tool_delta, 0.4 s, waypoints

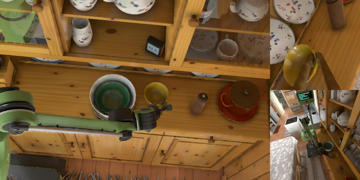R 211 1645 618, 36 75 56, 55 31 -77, 3. Camera 1727, 5 92 38, 100 -5 0

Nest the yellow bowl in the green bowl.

R508428392489503504498
